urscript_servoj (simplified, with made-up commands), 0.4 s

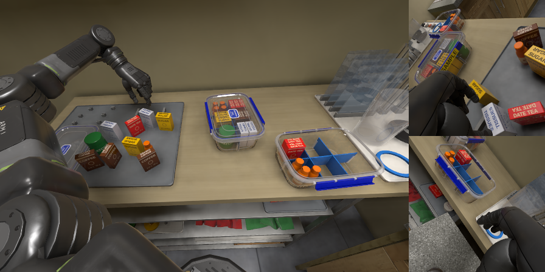R joints 96 76 -76 88 117 -80 -47, 459 -397 1022, 0 0 -100, 50 86 0, 96, tips 15 -12 123, 21 106 124, 4 106 125, -13 107 122, -28 104 102. L joints 109 78 -101 60 128 -100 -96, 400 547 975, 0 0 -100, -13 99 0, 29, tips 15 -17 125, 15 -78 126, 6 -43 75, -10 -40 67, -21 -39 60. Torso joints 250. Base. Head 34 43. Camera 99 46 1339, 55 40 -73, 55 -83 -4
right: servoj([1.6826, 1.3294, -1.3290, 1.5366, 2.0421, -1.3942, -0.8120])
right: rq_move(0)
right: set_thumb([0.015, -0.012, 0.123])
right: set_index([0.021, 0.106, 0.124])
right: set_middle([0.004, 0.106, 0.125])
right: set_ring([-0.013, 0.107, 0.122])
right: set_little([-0.028, 0.104, 0.102])
left: servoj([1.9063, 1.3552, -1.7572, 1.0448, 2.2277, -1.7443, -1.6720])
left: rq_move(178)
left: set_thumb([0.015, -0.017, 0.125])
left: set_index([0.015, -0.078, 0.126])
left: set_middle([0.006, -0.043, 0.075])
left: set_ring([-0.010, -0.040, 0.067])
left: set_little([-0.021, -0.039, 0.060])
set_torso([0.250])
set_base([0.000, 0.000, 0.0000])
set_head([0.5854, 0.7505])

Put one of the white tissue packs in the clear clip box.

left: servoj([1.8555, 1.3607, -1.7638, 1.0511, 2.2415, -1.6997, -1.7038])
left: rq_move(145)
left: set_thumb([0.015, -0.008, 0.125])
left: set_index([0.015, -0.086, 0.126])
left: set_middle([0.006, -0.044, 0.074])
left: set_ring([-0.010, -0.041, 0.066])
set_base([0.000, 0.000, -0.0003])
